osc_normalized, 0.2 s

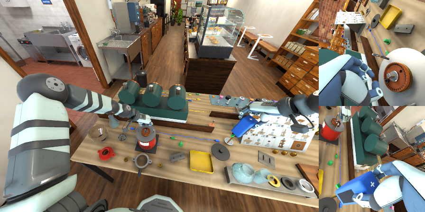R 470 -302 1201, 0 -1 -100, 70 71 0, 35, tips 20 12 104, 19 61 105, 5 58 104, -8 32 49. L 512 166 989, 20 6 -98, -25 97 1, 3, tips 14 -28 91, 15 -51 92, 5 -37 62, -9 -34 55. Base. Head 10 45. Camera 135 13 1565, 69 12 -71, 17 -98 0

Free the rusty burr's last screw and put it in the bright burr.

[-0.001, 0.006, 0.000, 0.000, 0.000, 0.000, 0.50, 0.000, 0.000, 0.000, 0.000, 0.000, 0.000, 0.000, 0.000, 0.000, 0.000, 0.000, 0.000, 0.005, 0.007, -0.006, 0.000, 0.000, 0.000, 0.91, 0.000, 0.000, 0.000, 0.000, 0.000, 0.000, 0.000, 0.000, 0.000, 0.000, 0.000, 0.000, 0.000, 0.000, 0.000, 0.000, 0.000]
